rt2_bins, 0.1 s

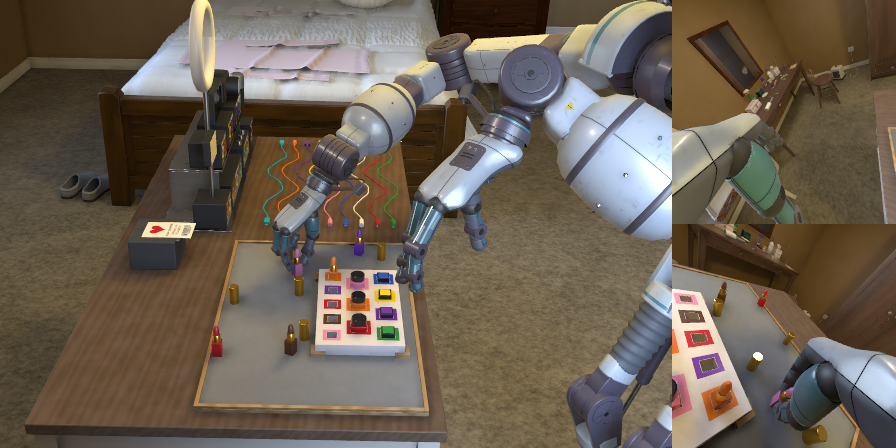R 716 -433 45, 0 0 -100, 98 19 0, 5, tips 22 40 153, 24 76 155, 8 54 93. L 749 258 432, 0 0 -100, -94 -34 0, 119, tips 22 14 152, 30 -130 154, 6 -130 154. Camera 1245 1068 962, -34 -82 -46, -93 38 2

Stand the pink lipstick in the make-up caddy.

0 128 132 132 127 129 126 255 129 132 127 129 124 127 128 129 125 128 128 128 128 128 128 0 128 128 128 128 128 128 128 128 128
